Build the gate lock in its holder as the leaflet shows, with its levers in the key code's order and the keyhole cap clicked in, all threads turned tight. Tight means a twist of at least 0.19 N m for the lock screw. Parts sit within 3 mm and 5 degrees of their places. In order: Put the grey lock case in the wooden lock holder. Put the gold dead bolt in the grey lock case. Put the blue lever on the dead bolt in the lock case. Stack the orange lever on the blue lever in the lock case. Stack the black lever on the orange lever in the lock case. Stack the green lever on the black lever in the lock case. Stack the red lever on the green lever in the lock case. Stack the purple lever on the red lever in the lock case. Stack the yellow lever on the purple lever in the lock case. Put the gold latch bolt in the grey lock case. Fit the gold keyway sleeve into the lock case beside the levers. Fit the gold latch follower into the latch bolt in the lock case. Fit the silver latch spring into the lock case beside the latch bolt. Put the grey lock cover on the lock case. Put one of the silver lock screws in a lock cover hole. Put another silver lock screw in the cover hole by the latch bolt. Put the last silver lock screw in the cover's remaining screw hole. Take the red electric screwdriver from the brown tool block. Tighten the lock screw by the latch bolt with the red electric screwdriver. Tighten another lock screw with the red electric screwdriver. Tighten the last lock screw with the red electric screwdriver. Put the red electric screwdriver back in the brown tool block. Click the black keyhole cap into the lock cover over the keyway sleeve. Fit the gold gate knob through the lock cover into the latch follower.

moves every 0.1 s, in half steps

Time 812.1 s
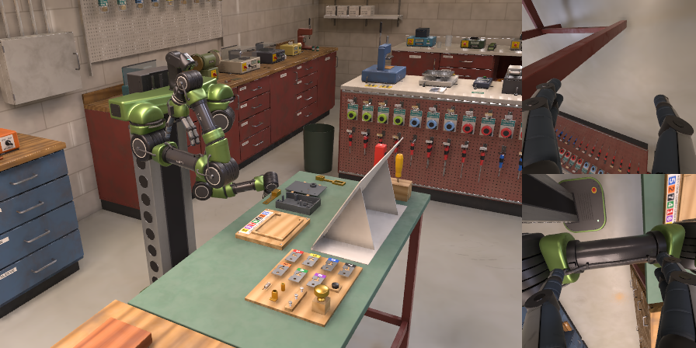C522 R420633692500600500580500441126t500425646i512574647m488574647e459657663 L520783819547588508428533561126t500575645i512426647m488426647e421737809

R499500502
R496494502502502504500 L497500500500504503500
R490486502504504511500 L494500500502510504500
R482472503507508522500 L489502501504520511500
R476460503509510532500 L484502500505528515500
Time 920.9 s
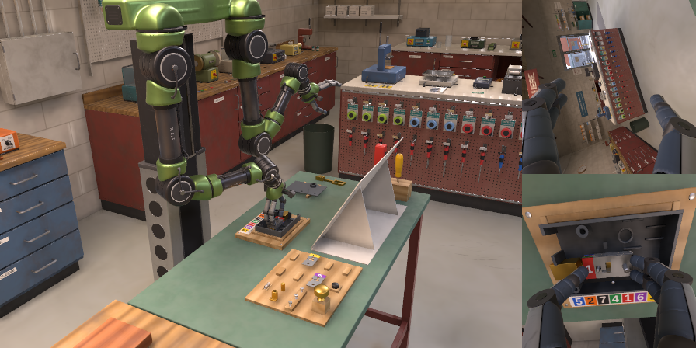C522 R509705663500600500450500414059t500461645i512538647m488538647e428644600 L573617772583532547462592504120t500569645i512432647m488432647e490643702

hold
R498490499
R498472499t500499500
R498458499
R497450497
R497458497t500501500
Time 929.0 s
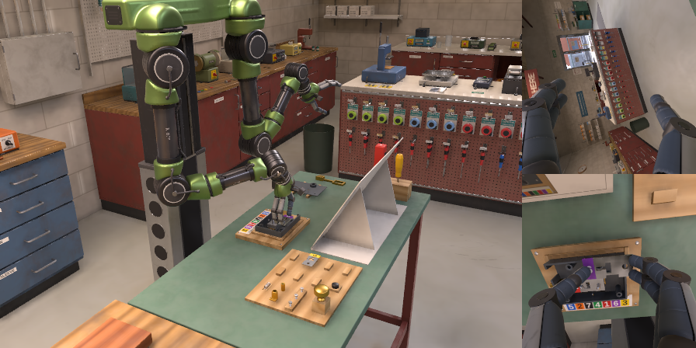C522 R515694646501600499449499414053t500465645i512536647m488536647e425644599 L573617772583532547462592504120t500569645i512432647m488432647e490643702

R455502618
R463516587502498501500
R477528554
R487530524
R493524508
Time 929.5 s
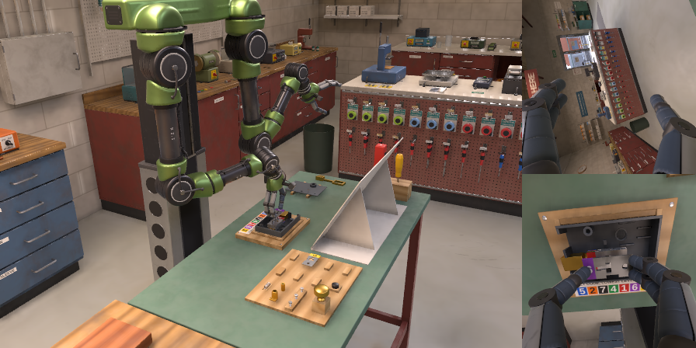C522 R509697663500600499450499413053t500465645i512536647m488536647e428644600 L573617773583532547462592504120t500569645i512432647m488432647e490643702

R496518502
R497512500
R498508499
hold
hold
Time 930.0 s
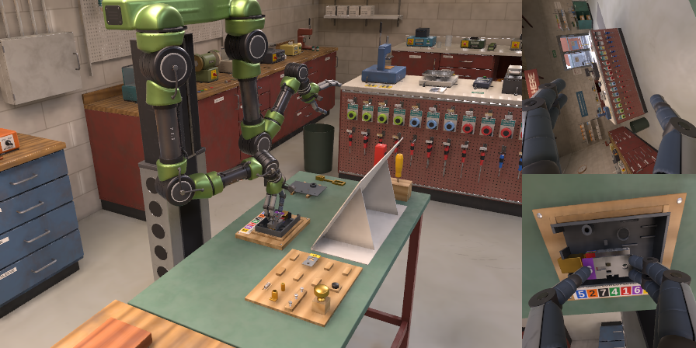C522 R509700663500600499450500413053t500465645i512536647m488536647e428644600 L573617772583532547462592504120t500569645i512432647m488432647e490643702

hold
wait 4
R497500497501500498500
R497502497
R497506497
R498512499
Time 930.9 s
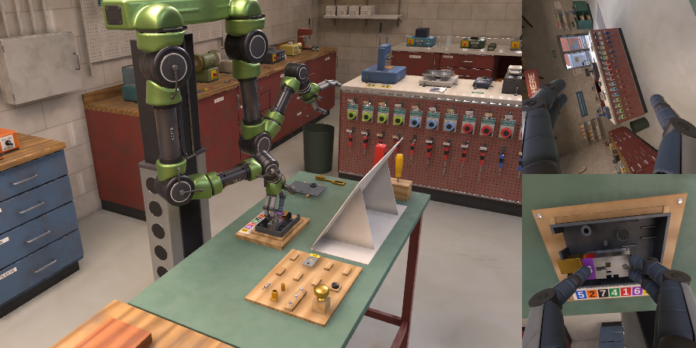C522 R509701663501600500450500413053t500465645i512536647m488536647e427644600 L573617772583532547462592504120t500569645i512432647m488432647e490643702

R498518499
R497520500
R497518500
R497512500
hold
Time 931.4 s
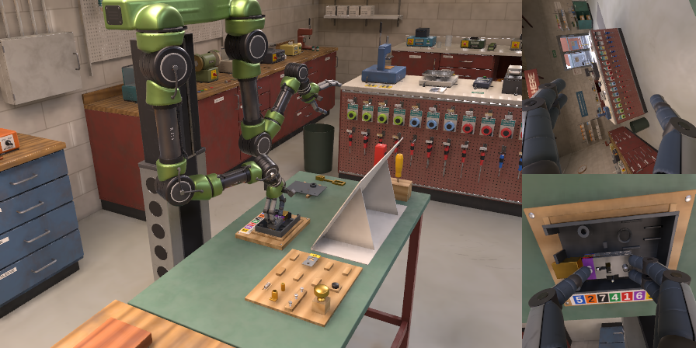C522 R509704663501600500450500413053t500465645i512536647m488536647e428644600 L573617772583532547462592504120t500569645i512432647m488432647e490643702

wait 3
R497500497t500514497i500488498m500488498
Rt500507499i500494499m500494499
Rt500499500i500500499m500500499
Rt500496501i500502500m500502500
Rt500495500i500503500m500503500
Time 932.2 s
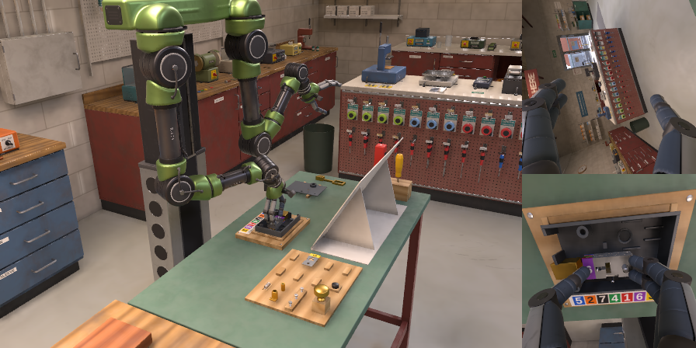C522 R509705663501600500450500413056t500463646i512536647m488536647e427644600 L573617772583532547462592504120t500569645i512432647m488432647e490643702

Rt500496500
Rt500499500
hold
R497490500
R497472500
R498458499
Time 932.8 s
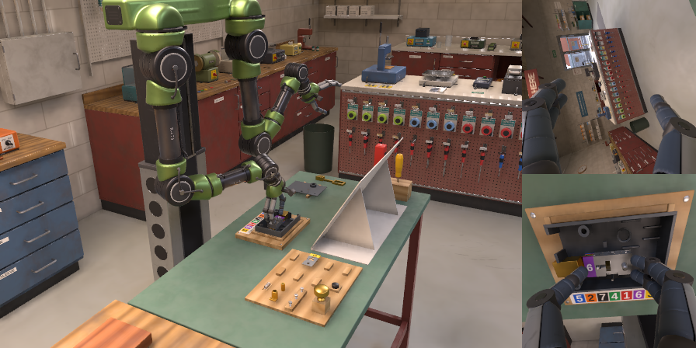C522 R509703663501600500450500413060t500461646i512538647m488538647e427644600 L573617772583532547462592504120t500569645i512432647m488432647e490643702

R498450499
R498456499
hold
hold
hold
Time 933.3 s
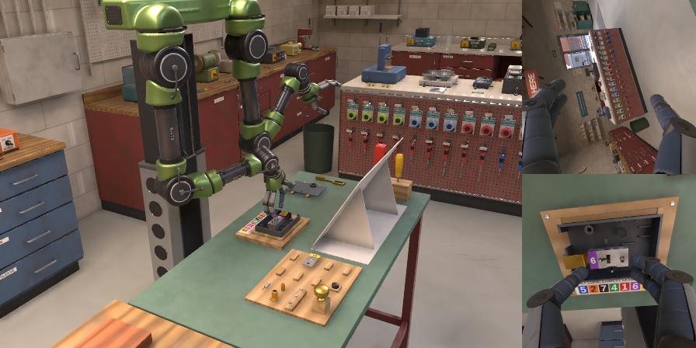C522 R509696663501600500450500413060t500461646i512538647m488538647e427644600 L573617772583532547462592504120t500569645i512432647m488432647e490643702

hold
hold
R503496484t500498500i500501500m500501500
R510492464
R523488435499500502500
R532486411
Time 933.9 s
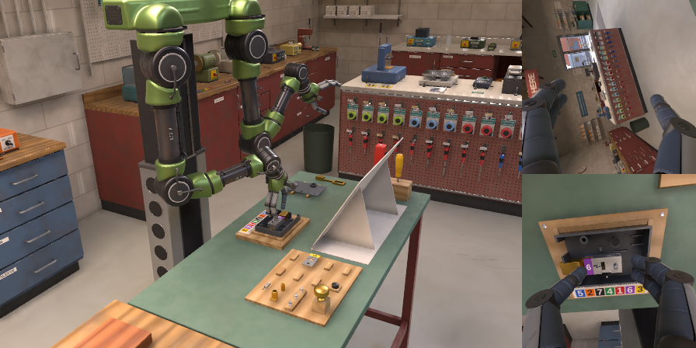C522 R510695658500600500450500413062t500459646i512539647m488539647e427644599 L573617773583532547462592504120t500569645i512432647m488432647e490643702

R540488394
R543494381499500502500
R544502377
R546512375498500499500
R546518375
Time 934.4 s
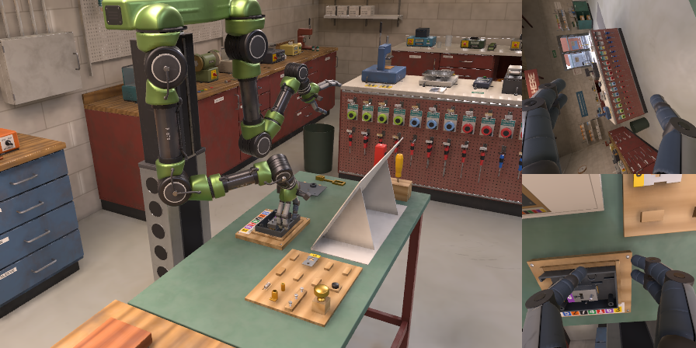C522 R521695633500600500450500413062t500459646i512539647m488539647e427644601 L573617772583532547462592504120t500569645i512432647m488432647e490643702

R549522375500500497500
R552518378
R556512379
R555504383500500500500
R552502392
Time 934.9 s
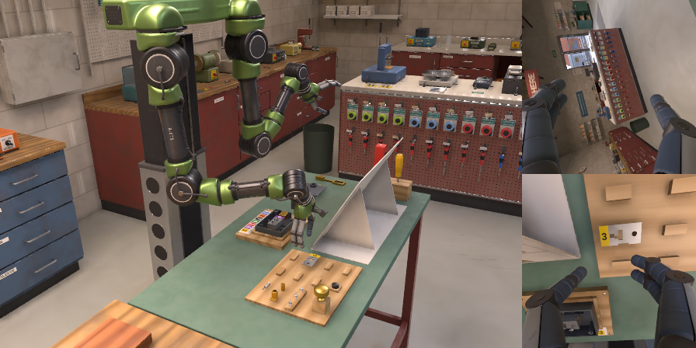C522 R532698608500600501450501413062t500459646i512539647m488539647e436644601 L573617772583532547462592504120t500569645i512432647m488432647e490643702

R539514420
R522526450
R508528478
R501522493
R498516499
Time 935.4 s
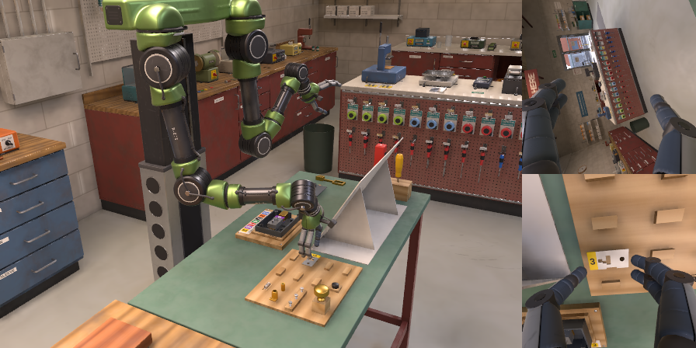C522 R536702600500600500450500413062t500459646i512539647m488539647e442643599 L573617772583532547462592504120t500569645i512432647m488432647e490643702

R497512500
hold
hold
hold
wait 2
R497512500
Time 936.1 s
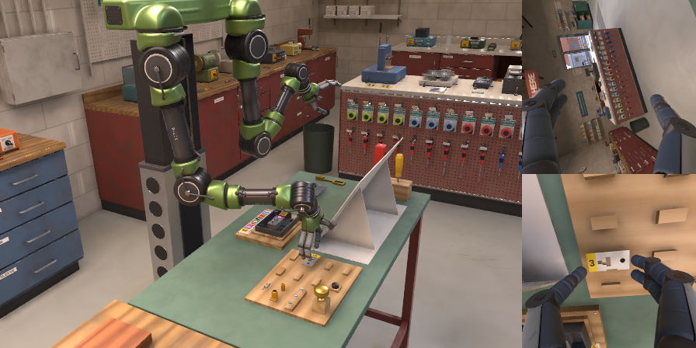C522 R536704600500600500450500413062t500459646i512539647m488539647e442643599 L573617772583532547462592504120t500569645i512432647m488432647e490643702

R497524500
R497534500
R497534500
R497524500
hold
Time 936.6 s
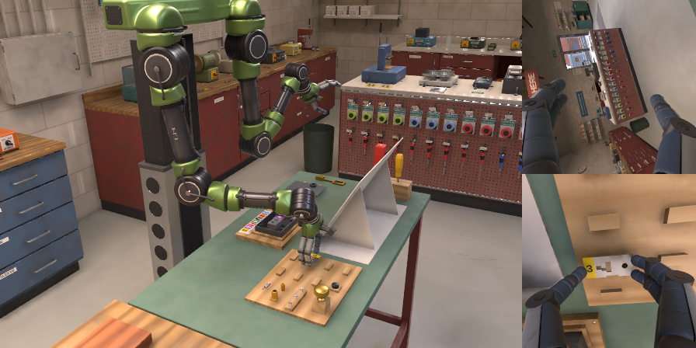C522 R536710600500600500450500413062t500459646i512539647m488539647e443643599 L573617772583532547462592504120t500569645i512432647m488432647e490643702

hold
hold
Rt500504500i500496500m500496500
Rt500505500i500495500m500495500
hold
Rt500505500i500495500m500495500
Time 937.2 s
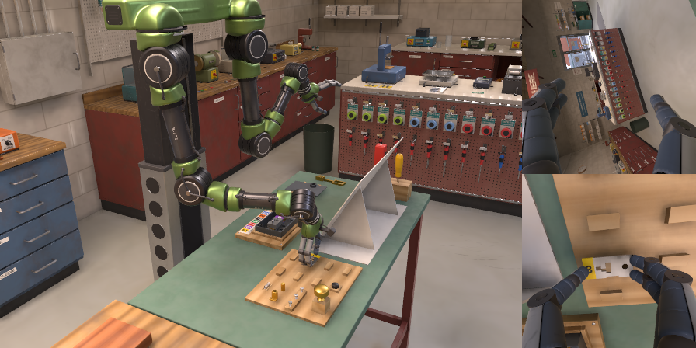C522 R536710600500600500450500413057t500463646i512537647m488537647e443643599 L573617772583532547462592504120t500569645i512432647m488432647e490643702

Rt500505500i500495500m500495500
Rt500505500i500495500m500499500
Rt500503500i500498500m500498500
Rt500509498i500493499m500493499
Rt500514496i500489498m500489498
Rt500517496i500487498m500487498
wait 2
R497484500
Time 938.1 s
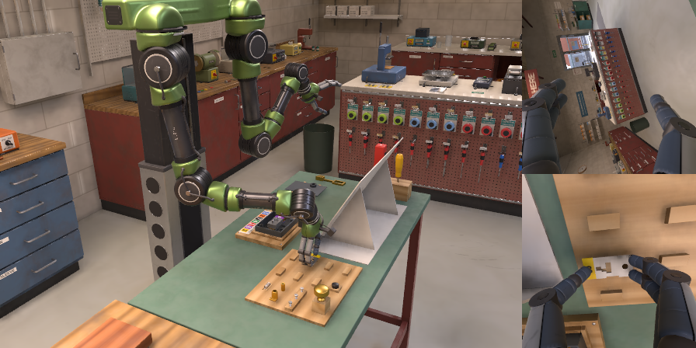C522 R536710600500600500450500413053t500465645i512536647m488536647e443643599 L573617772583532547462592504120t500569645i512432647m488432647e490643702

R493466505
R480450523
R461444548499502502500
R444446576
R434450599497502500500
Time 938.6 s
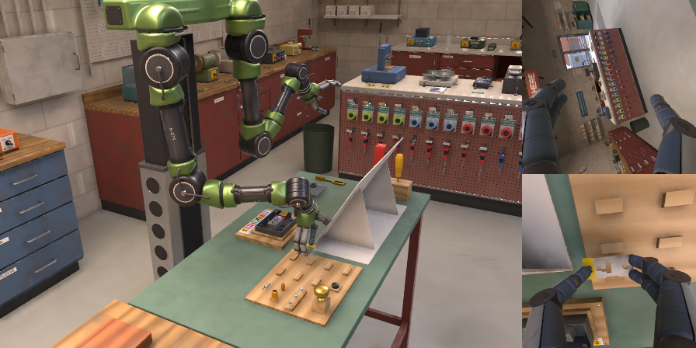C522 R532701606500600499449499414053t500465645i512536647m488536647e437643600 L573617772583532547462592504120t500569645i512432647m488432647e490643702

R434458618
R439466627
R448474632
R452480636501498498500
R455486639
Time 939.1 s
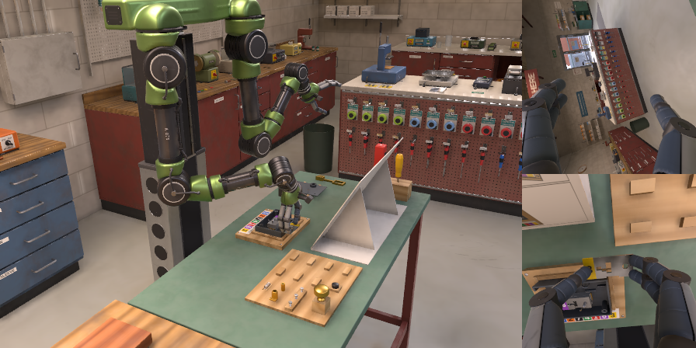C522 R520695632500600498449498414053t500465645i512536647m488536647e427644601 L573617772583532547462592504120t500569645i512432647m488432647e490643702

R455490639504498498500
R452494636
R449500628504498501500
R454514601
R466528569
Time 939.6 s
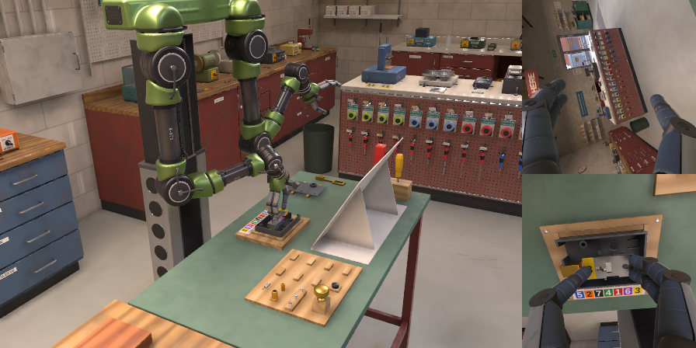C522 R512694656500600499450499413053t500465645i512536647m488536647e428644600 L573617772583532547462592504120t500569645i512432647m488432647e490643702

R480532535
R490526515
R495518503
R497512500
R498508499
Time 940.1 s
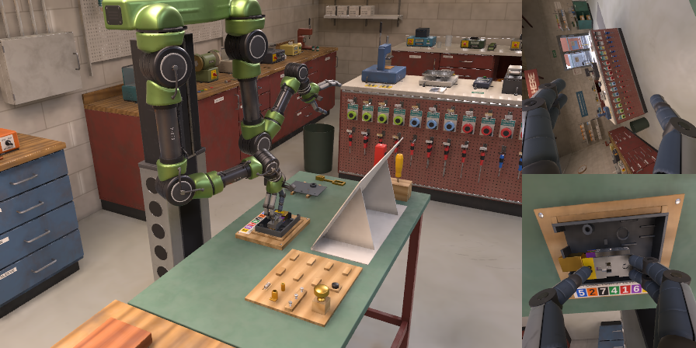C522 R509699663500600499450499413053t500465645i512536647m488536647e428644600 L573617772583532547462592504120t500569645i512432647m488432647e490643702

hold
hold
hold
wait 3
R497500497501502498500
hold
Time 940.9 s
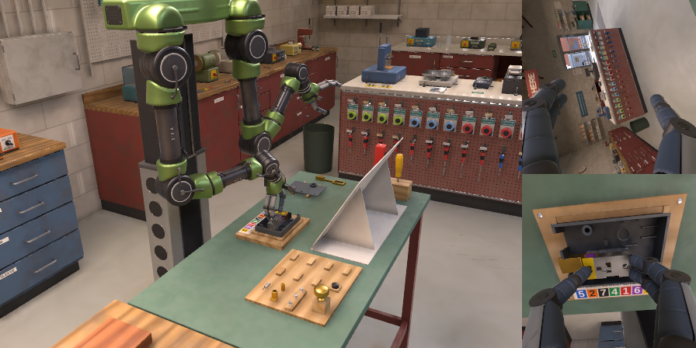C522 R509700663500600500450500413053t500465645i512536647m488536647e428644600 L573617772583532547462592504120t500569645i512432647m488432647e490643702

R497502497
R497506500
R497512500
R497514500
R498516499
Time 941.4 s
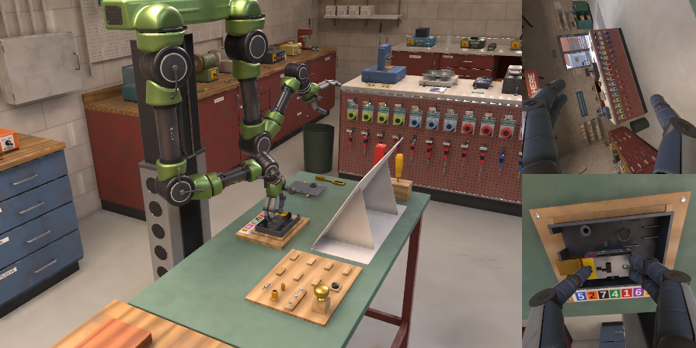C522 R509702663500600500450500414053t500465645i512536647m488536647e428644600 L573617772583532547462592504120t500569645i512432647m488432647e490643702

R498516499
hold
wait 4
Rt500514497i500488498m500488498
Rt500507499i500493499m500493499
Rt500499500i500500499m500500499
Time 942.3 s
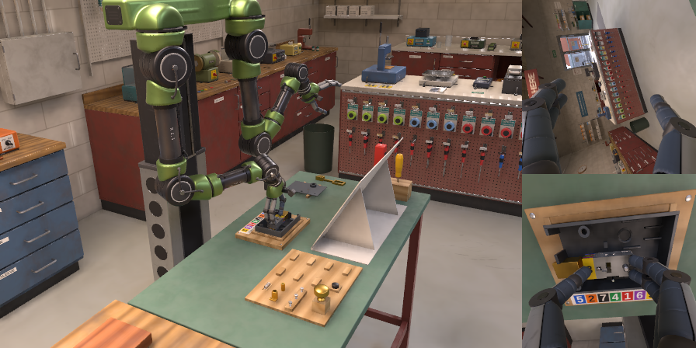C522 R509704663500600500450500414054t500465645i512536647m488536647e428644600 L573617772583532547462592504120t500569645i512432647m488432647e490643702

Rt500496500i500502499m500502499
Rt500495500m500503500
hold
Rt500498500i500501500m500501500
hold
R497490497
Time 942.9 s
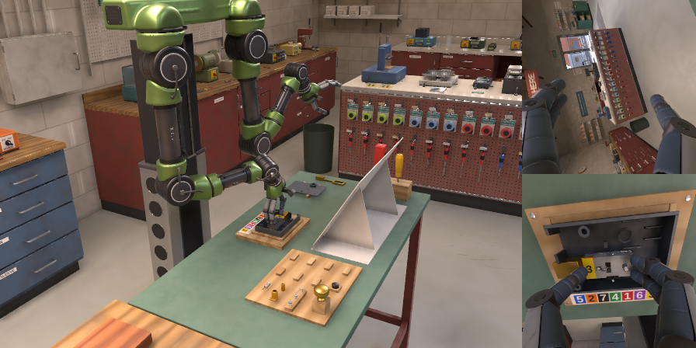C522 R509704663500600500450500414060t500461645i512538646m488538646e428644600 L573617772583532547462592504120t500569645i512432647m488432647e490643702

R497474497
R497458497
R497450500
R497456500
hold
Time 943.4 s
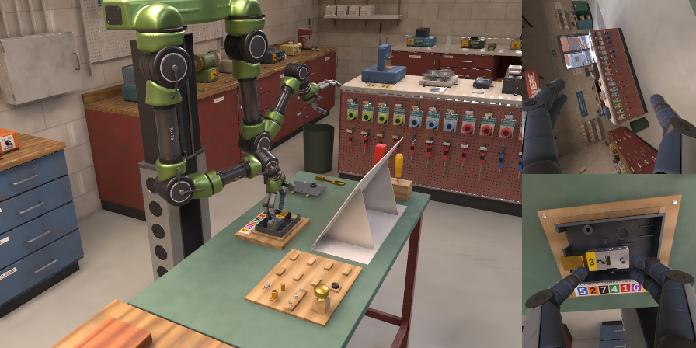C522 R509697663501600500450501414060t500461645i512538646m488538646e427644600 L573617772583532547462592504120t500569645i512432647m488432647e490643702

hold
hold
hold
R498498499
R498498496498500499500 L497500497t500496500i500503500m500503500
R497492482496500499500 L498516496492496501500t500488500i500511500m500511500
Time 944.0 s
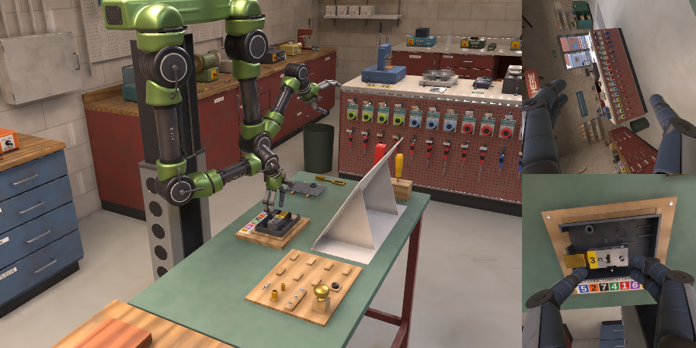C522 R509695663501600500450500414060t500461645i512538646m488538646e428644600 L573618772583532547462592504116t500567646i512434647m488434647e490643702

R496484462491498498500 L502538491483492501500t500488500m500511500
R493472432484498494500 L508564488472488502500t500488500i500510499m500510499
R490464406478496492500 L510584485463484502500t500488500i500510500m500510500
R490456384474496490500 L510592485459482501500t500488500i500511500m500511500
R489452373471496491500 L510594485456480501500t500488500i500512500m500512500
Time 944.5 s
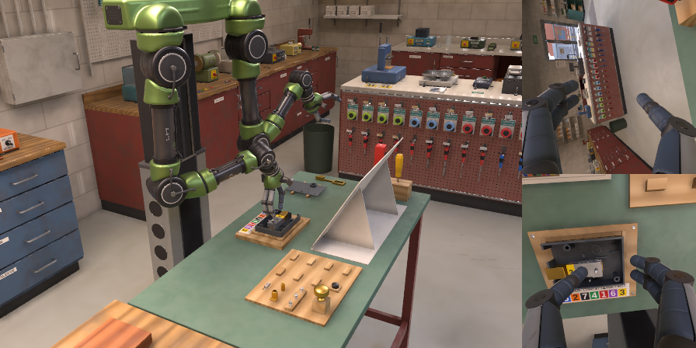C522 R508689646506599488451492413060t500461645i512538646m488538646e422643597 L575632770578543546462590480079t500547646i512451647m488451647e488644700

R489448370470494492500 L511594488455478503500t500488500i500511500m500511500
R490446369468494491500 L511590491455478503500t500488500i500511500m500512500
R491446370468492494500 L511586494455476503500t500494500i500512500m500512500
R493444369467492495500 L510580495455476503500t500495500i500505500m500505500
R494444370467492495500 L508574497456474504500t500497500i500505500m500505500
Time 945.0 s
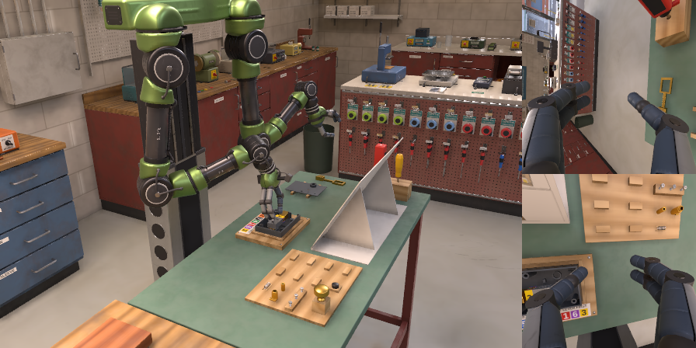C522 R507678619512594468455476414060t500461645i512538646m488538646e413642595 L577651769569558543467578447052t500535646i512465647m488466647e489644701

R494442370469492496500 L508570499456474504500t500496499i500502499
R494442370467492498500 L508566499459472504500t500490498i500507499m500507499
R493440371467490498500 L508562499459472504500t500497500i500502500m500502500
R493440371467490501500 L507556501461470505500t500502501
R495438373467490501500 L507554501461470505500m500498500
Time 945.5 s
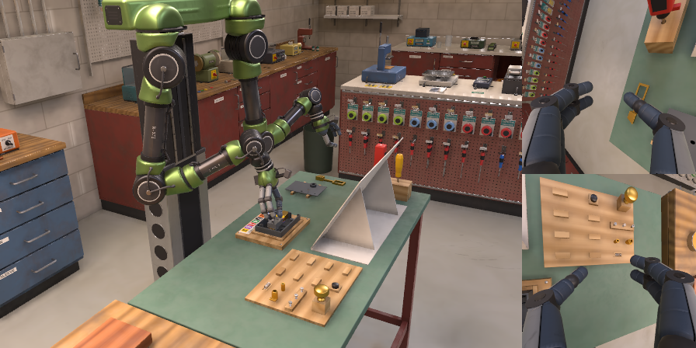C522 R506666593516585450460459418060t500461645i512538646m488538646e409641599 L579665769559572537478558421044t500531645i512469647m488470647e492643704

R495436373467492501500 L506552502462468507500
R495434373467492501500 L507548504462466507500t500501500
R493434374469492502500 L506544502465464507500
R492434373469490502500 L506542502467464508500
R490432374469490502500 L507540501468462509500
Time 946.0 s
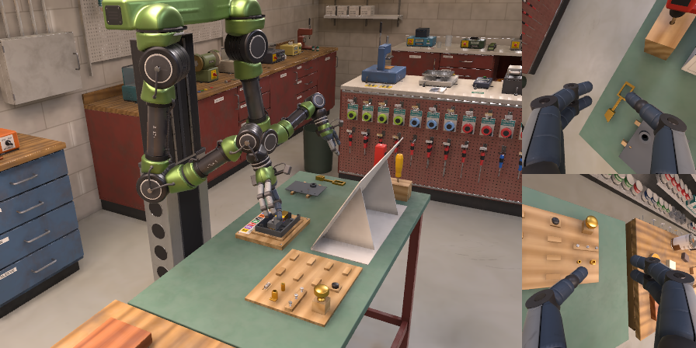C522 R505652567520573434465443426060t500461645i512538646m488538646e413642604 L581675769547583530497535406047t500533646i512469647m488468646e496642709

R489432373469490502500 L507540501468462509500
R488430375469492502500 L507538501469462508500
R486428376469492502500 L506538502471460509500
R485428378469492502500 L506534502472460510500
R483426376469492502500 L506532502475458510500
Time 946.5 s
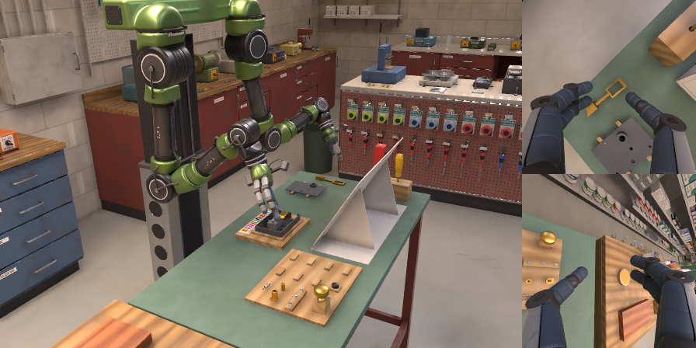C522 R503638542524558422470428437060t500461645i512538646m488538646e421643605 L583683770533592522523515404047t500533646i512469647m488468646e500641712

R482426378470494501500 L504532501475458510500
R479426378470494501500 L504532501477456511500
R479428381472494499500 L506530502478456513500
R480432389473494500500 L506530502481456513500
R481444409479496500500 L506528502481456513500
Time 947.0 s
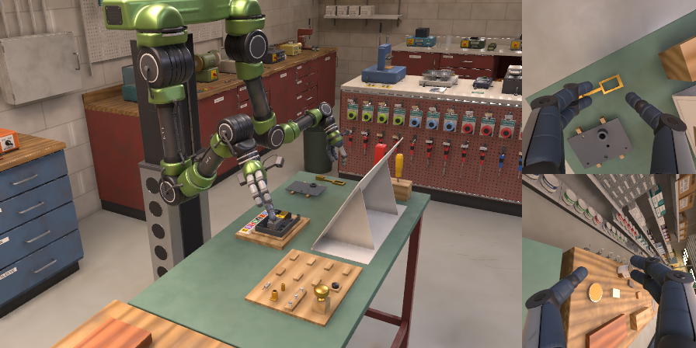C522 R500623518528543414473417451060t500461645i512538646m488538646e431644600 L584690770519597516550504414047t500533646i512469647m488468646e503640715

R484456433484496500500 L504528501482456514500
R489474461490498499500 L504528501482456514500
R493486481 L505528504482456514500
L505528504481456513500
L505530504481458513500
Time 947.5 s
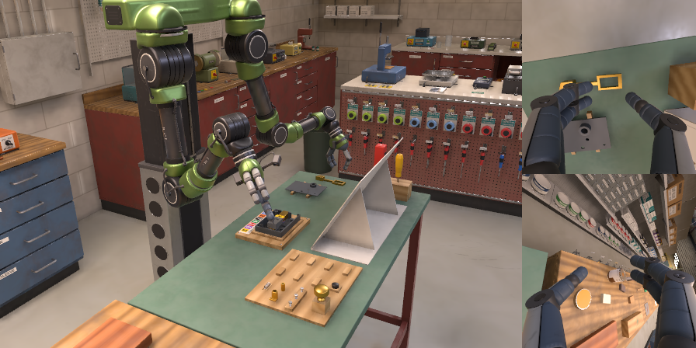C522 R499619511529538412474415455060t500461645i512538646m488538646e435643596 L585696770505600506574500433047t500533646i512469647m488468646e507639718

L504540501485464511500
L502544501489474509500
L500540500
L498528499
L498518499
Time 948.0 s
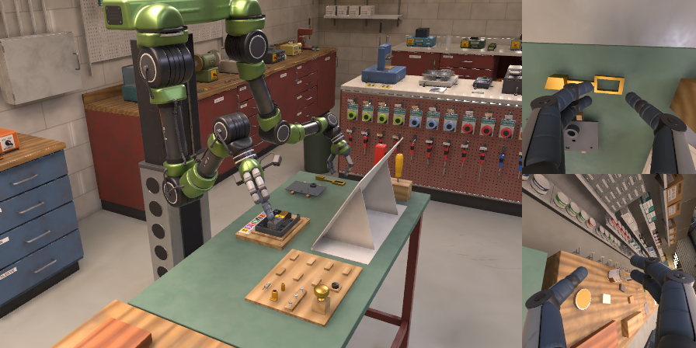C522 R499619511529537412474415455060t500461645i512538646m488538646e435643596 L586704771500600500583500445047t500533646i512469647m488468646e509637721

L497512500
hold
L497502500
hold
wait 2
L497512497500498500500
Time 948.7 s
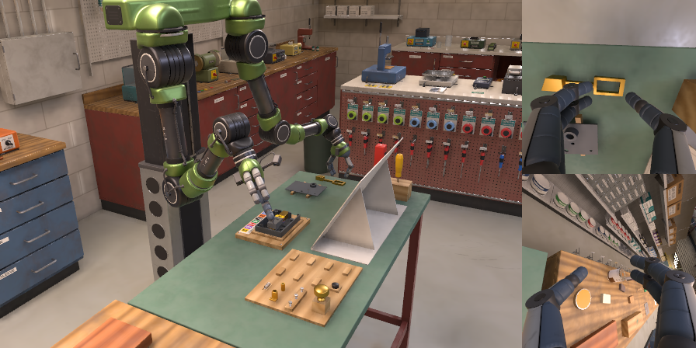C522 R499619511529537412474415455060t500461645i512538646m488538646e435643596 L586706771500600500583500445047t500533646i512469647m488468646e509637721

L495528496
L495538496
L497540497
L497528497
hold
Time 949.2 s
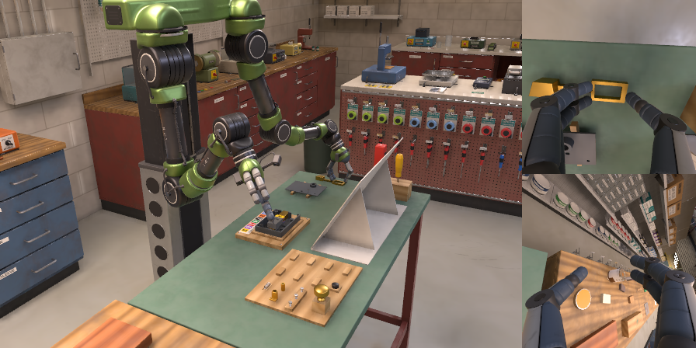C522 R499619511529538412474415455060t500461645i512538646m488538646e435643596 L585712770499600500584500445047t500533646i512469647m488468646e510637721

hold
hold
hold
hold
Lt500495500i500505500m500505500
hold
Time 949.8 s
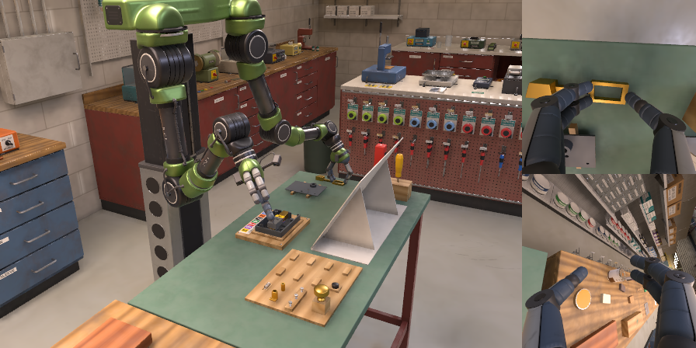C522 R499619511529537412474415455060t500461645i512538646m488538646e435643596 L585713770500600500584500445043t500531646i512470647m488470647e510637721

Lt500495500i500505500m500505500
Lt500494500i500505500m500505500
Li500501500m500501500
Lt500494500m500499500
Lt500494498i500505499m500504499
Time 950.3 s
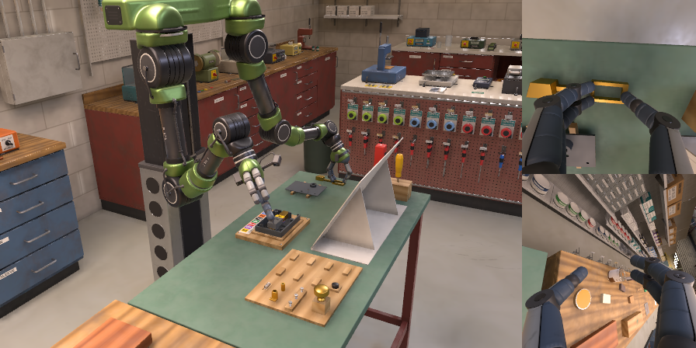C522 R499619511529538412474415455060t500461645i512538646m488538646e435643596 L585713770500600500584500445037t500526646i512472647m488472647e510637721

Lt500484494i500514496m500513496
Lt500475489i500522493m500522493
Lt500472487i500524492m500524492
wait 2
L497482500
L497466495
L491450474500508500500
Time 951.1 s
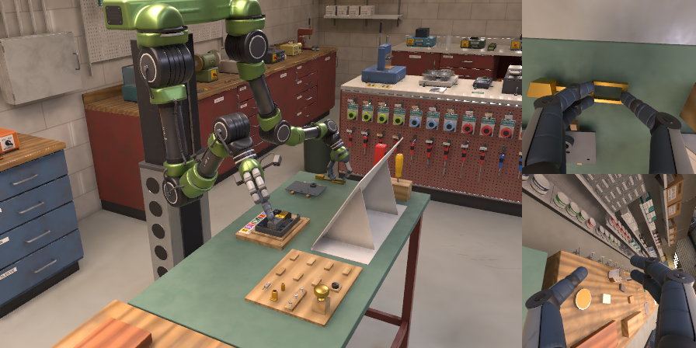C522 R499619511529537412474415455060t500461645i512538646m488538646e435643596 L585710770500600500584500445036t500525645i512471647m488471647e510637721

L485446444500518503500
L477446411499530507500
L473448388498538509500
L469452374498542511500
L466454369498544511500
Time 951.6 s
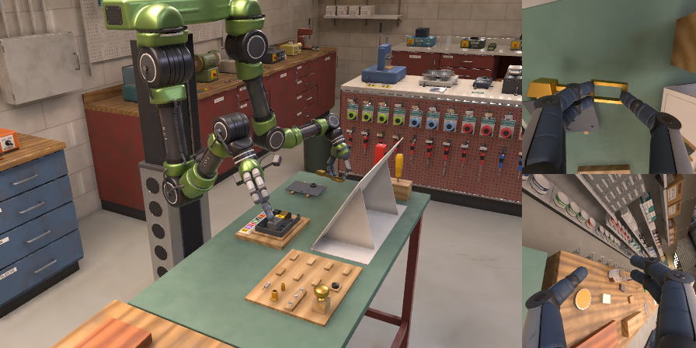C522 R499619511529538412474415455060t500461645i512538646m488538646e435643596 L581700750495600500569504428036t500525645i512471647m488471647e503641712

L463456366498546511500
L463458366499546510500
L460460367499546510500
L459464365499546510500
L456466365498548509500
